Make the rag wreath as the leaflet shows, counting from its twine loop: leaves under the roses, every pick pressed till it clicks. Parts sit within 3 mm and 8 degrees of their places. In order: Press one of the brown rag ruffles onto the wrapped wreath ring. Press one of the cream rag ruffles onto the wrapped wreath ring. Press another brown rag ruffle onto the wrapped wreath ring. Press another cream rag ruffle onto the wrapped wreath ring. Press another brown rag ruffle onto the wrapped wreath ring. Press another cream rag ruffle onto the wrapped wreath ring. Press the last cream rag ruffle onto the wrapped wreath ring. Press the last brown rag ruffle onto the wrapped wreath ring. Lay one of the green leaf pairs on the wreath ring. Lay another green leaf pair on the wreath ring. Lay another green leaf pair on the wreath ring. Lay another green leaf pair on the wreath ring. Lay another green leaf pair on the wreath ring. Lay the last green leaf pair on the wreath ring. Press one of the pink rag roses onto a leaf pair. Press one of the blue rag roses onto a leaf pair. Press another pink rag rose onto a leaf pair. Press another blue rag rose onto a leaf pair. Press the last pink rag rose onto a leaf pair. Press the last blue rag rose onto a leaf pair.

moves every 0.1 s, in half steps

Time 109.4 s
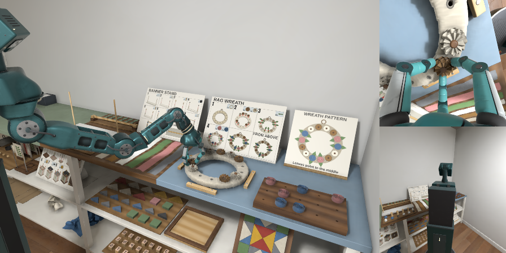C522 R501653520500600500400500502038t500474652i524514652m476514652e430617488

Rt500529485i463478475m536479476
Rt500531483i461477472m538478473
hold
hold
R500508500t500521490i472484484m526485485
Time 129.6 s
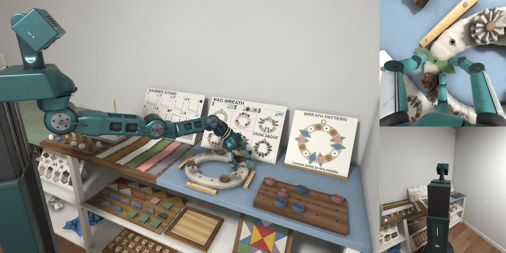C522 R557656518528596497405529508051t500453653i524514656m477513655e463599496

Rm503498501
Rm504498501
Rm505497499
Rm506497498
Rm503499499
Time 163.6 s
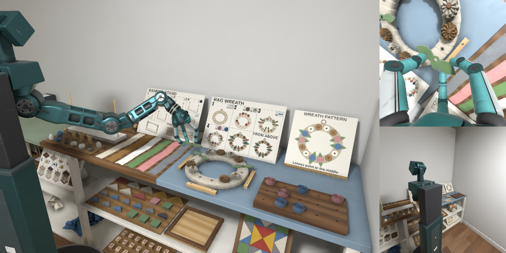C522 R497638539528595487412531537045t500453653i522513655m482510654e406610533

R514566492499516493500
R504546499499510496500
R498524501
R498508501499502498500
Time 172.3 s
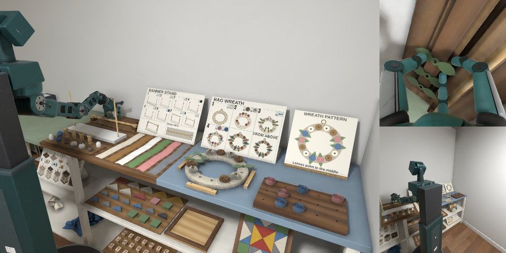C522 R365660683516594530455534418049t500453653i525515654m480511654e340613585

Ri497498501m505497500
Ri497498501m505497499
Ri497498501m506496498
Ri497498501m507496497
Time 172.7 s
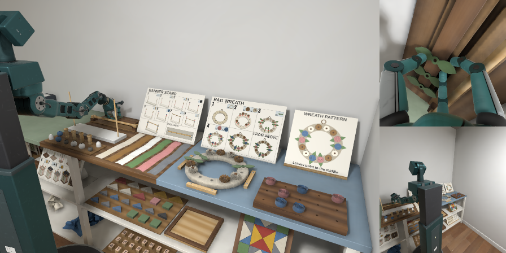C522 R365660683516594530455534418045t500453653i524514655m484509654e340613585

Ri496498500m508496496
Ri495497499
Ri495497499m507496496
Ri496498499m507496497
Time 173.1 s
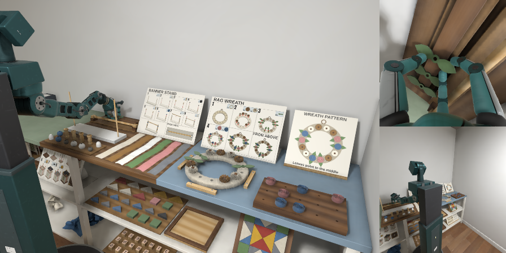C522 R365660683516594530455534418044t500453653i524514656m486508653e340612585

hold
R500502500m506497498
R502488499
R502470499
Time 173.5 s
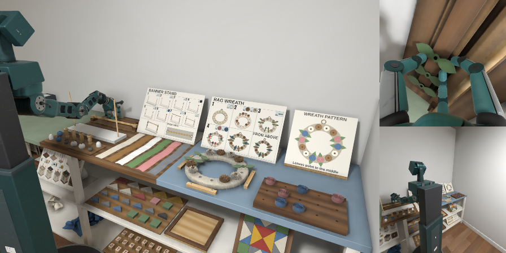C522 R365659683516594530455534417044t500453653i525514656m487507653e340613585

R500446500
R500426500
R500408500
R500398500500498500500
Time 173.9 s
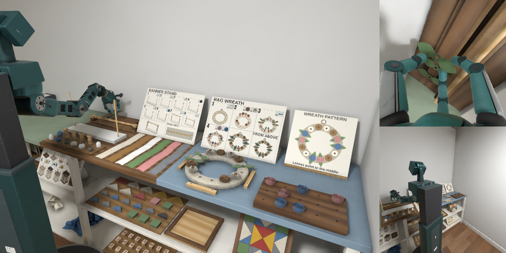C522 R365644683516594530455534418044t500453653i525515657m488507652e340610587

R500392500
R500394500
R494406499
R488420501
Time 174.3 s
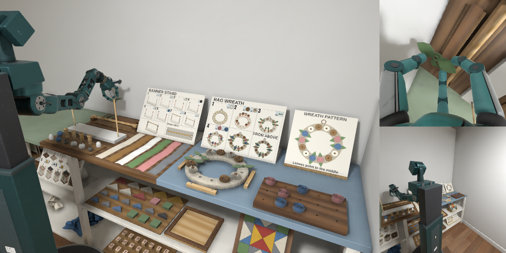C522 R365622683516594531456534417044t500453653i525515657m488507652e341599590

R482444503500498500500
R482464503
R488484501
R496494501
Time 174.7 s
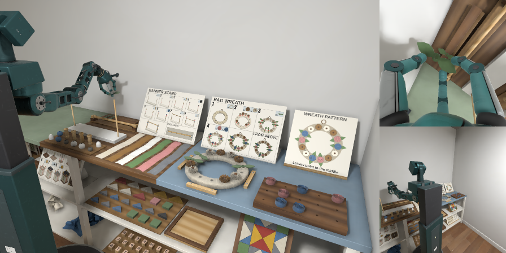C522 R362613683515594531456535417044t500453653i525515657m488507652e339593592

hold
hold
hold
B498500497
B491500486
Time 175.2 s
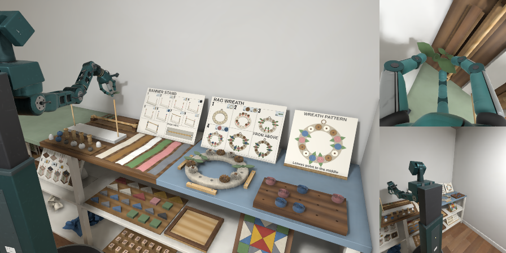C522 R362613684515594531456534417044t500453653i525515657m488507652e339593591

B482500471
R504496495 B473501457
R504494492 B466502445
R504496492 B460502436
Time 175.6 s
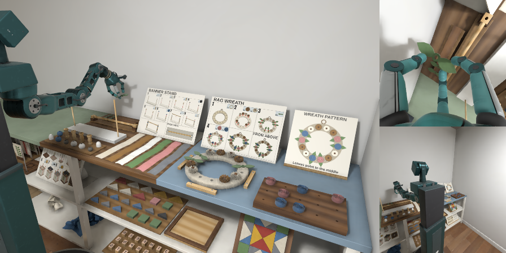C522 R383613668519594529447534423044t500453653i525515657m488507652e349593579

R502498496 B456503431
B454503427
B454503428
B456503432
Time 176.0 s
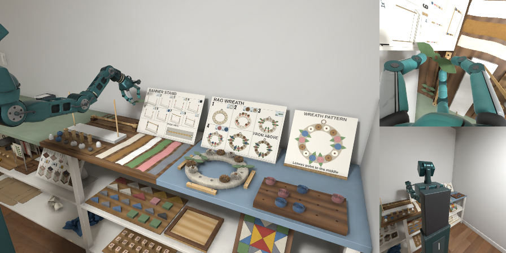C522 R414613632525594524431534436044t500453653i525515657m488507652e362593553

B461502438
B467502449
B475501461
R499504506 B483501474
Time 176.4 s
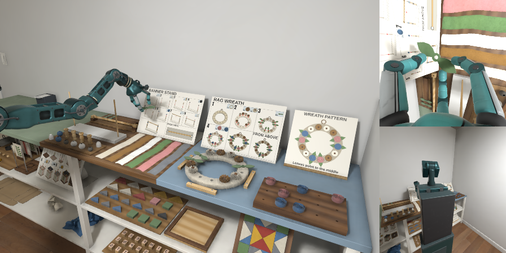C522 R431612602528594520422535448044t500453653i525515657m488507652e367593533

R498504507 B493501488
R498504507 B501500493
B507500486
B512500473
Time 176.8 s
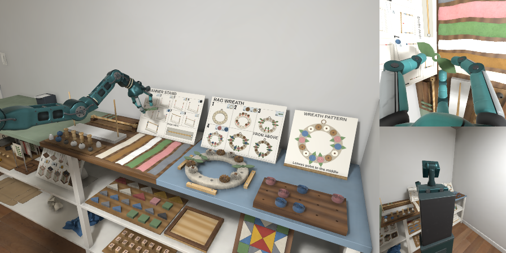C522 R435613598529594519420535451044t500453653i525515657m488507652e370593530

R506500498 B517500461
B522500450
R506500498 B525499440
R504502499 B528499432
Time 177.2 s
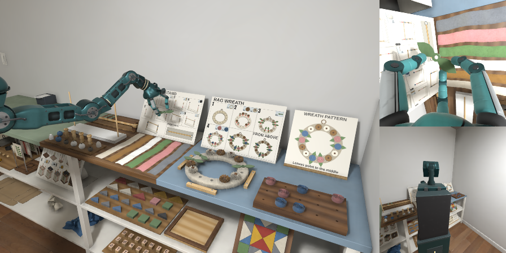C522 R462613585531594514414535462044t500453653i525515657m488507652e387593527

B531498427
B533498423
R503500498 B534498420
B534497420
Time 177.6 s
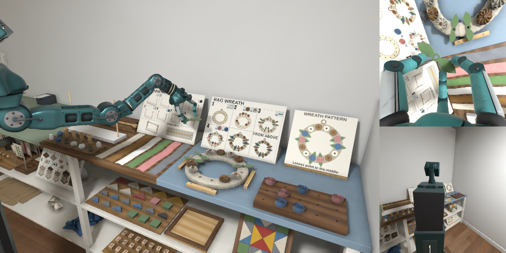C522 R499613556534594507408534482044t500453653i525515657m488507652e413593516

B534497420
B533497424
B531498429
B528498436
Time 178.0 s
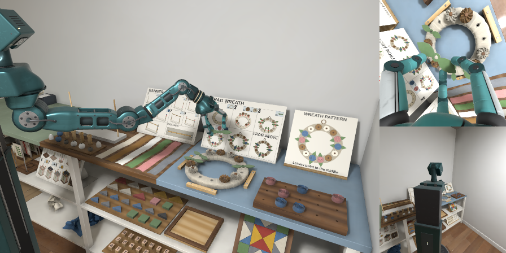C522 R530613518534594499406534503044t500453653i525515657m488507652e437593499

B525498444
R496498501 B521499454
B516499465
B511499475
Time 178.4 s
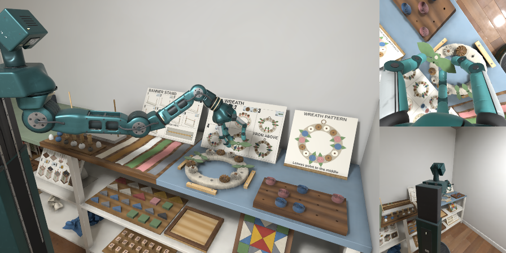C522 R544613491534594495408534517044t500453653i525515657m488507652e449593486

R498498504 B506499487
R496498505
hold
hold
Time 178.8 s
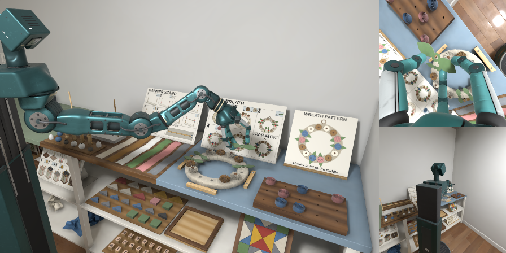C522 R546613487534594494408534519044t500453653i525515657m488507652e451593484

hold
hold
R492510509510506503500 B500500500
R477518523522514506500
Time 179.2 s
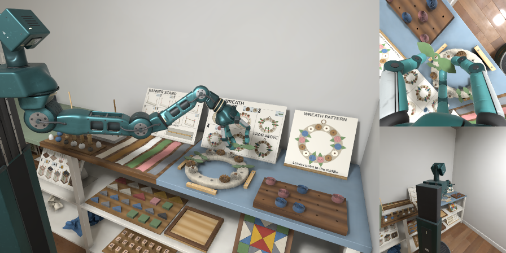C522 R545614488533594496408533522044t500453653i525515657m488507652e451594484

R465530537537524512500
R458536547549532518500
R457538549561540526500
R463534544567546531500
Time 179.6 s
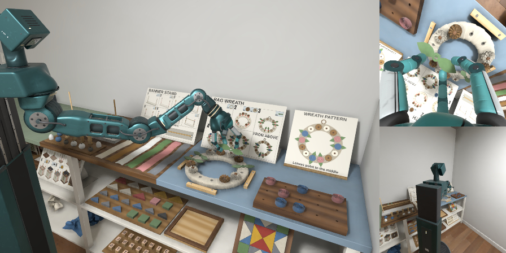C522 R536621499524594523414509550044t500453653i525515657m488507652e450599484

R474524528564552531500
R483512518559556530500
R489506519557558532500
R490506523556558533500
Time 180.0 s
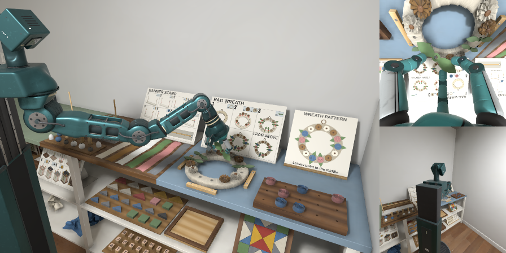C522 R532624505520580556444463574044t500453653i525515657m488507652e451599479

R494506515549558530500
R501504507542560528500
R504502502541560527500
R503502498541558527500
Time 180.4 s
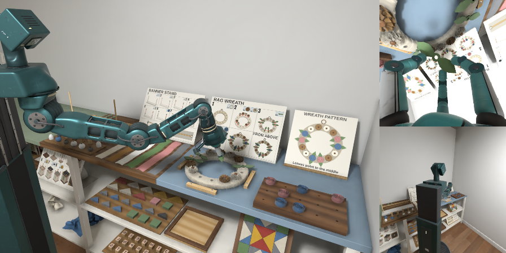C522 R532625508534564569489430571044t500453653i525515657m488507652e450602475

R508504494536558527500
R514502489532558528500
R519506483531556527500
R522508476530556525500
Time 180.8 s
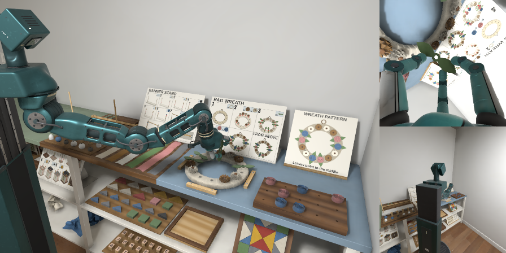C522 R535625505552555566530416546044t500453653i525515657m488507652e450604473

R519510473530556525500
R518512471532556526500
R517514467531556527500
R516516465526556528500
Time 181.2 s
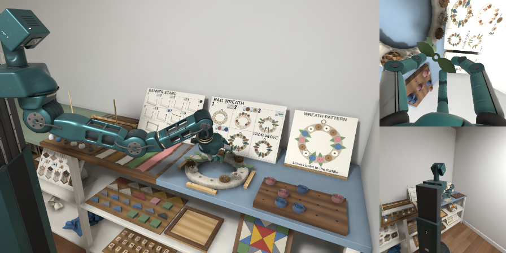C522 R539628500565552555556418513044t500453653i525515657m488507652e449606469

R513516465526556528500
R509520463530558525500
R505522464530558530500
R503524465530556535500
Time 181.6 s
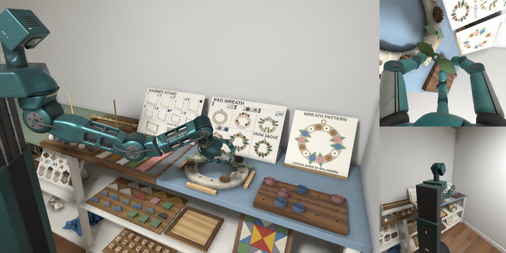C522 R542632490574558534568436464044t500453653i525515657m488507652e449608466

R499524466531558537500
R493528468531560537500
R485530471533558540500
R480528475536558543500
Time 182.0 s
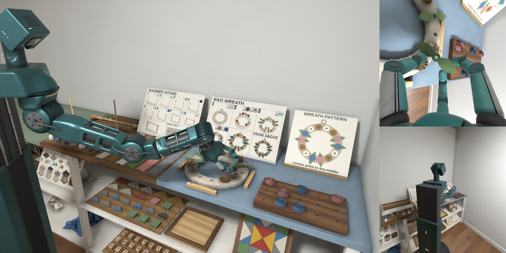C522 R540639483566573519557468424044t500453653i525515657m488507652e448608463

R478526482537560547500
R474522490536560550500
R469518496537556555500
R462518499540552558500
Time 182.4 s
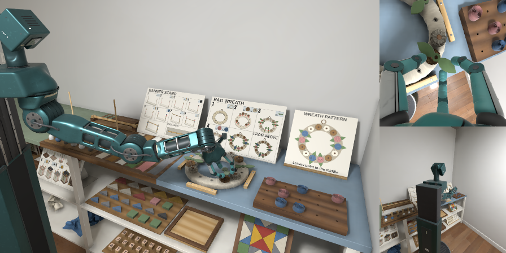C522 R534644480542589517522508403044t500453653i525515657m488507652e449606460

R457516503538548556500
R455516507533542553500
R461512508523532543500
R471508508516522531500
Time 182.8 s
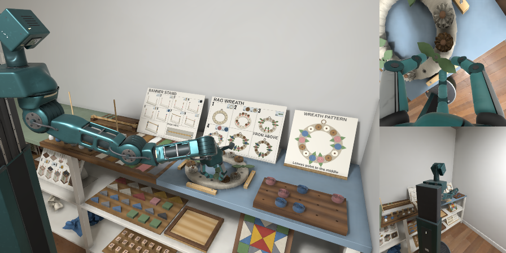C522 R525647482516594529486532406044t500453653i525515657m488507652e448607457

R484504505508512517500
hold
hold
hold
hold
